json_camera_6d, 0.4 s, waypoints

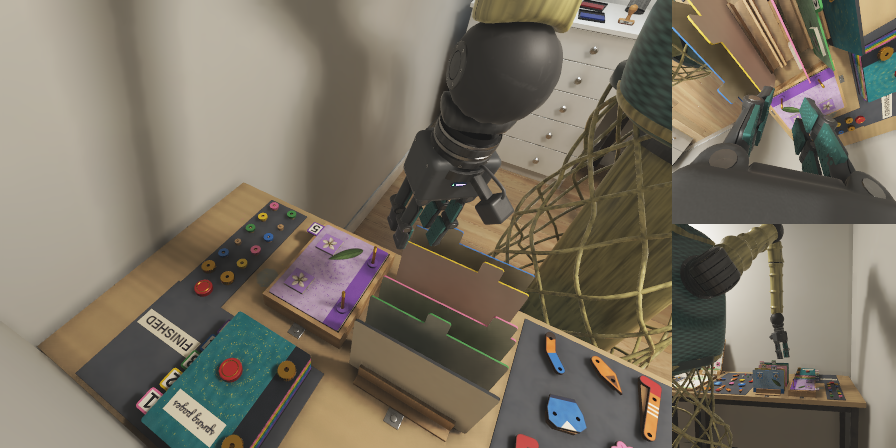R 109 2 490, -13 57 81, -97 8 -21, 36. Base. Camera 1375, 3 -69 -72
{"arm": {"position": [0.109, 0.002, 0.490], "rotation": [0.181, 0.821, -0.541, -0.975, 0.076, -0.211], "gripper": 0.036}, "base": [0.000, 0.000, 0.000]}

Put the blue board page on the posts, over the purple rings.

{"arm": {"position": [0.165, -0.020, 0.488], "rotation": [0.565, 0.758, -0.328, -0.794, 0.390, -0.466], "gripper": 0.036}, "base": [0.000, 0.000, 0.000]}
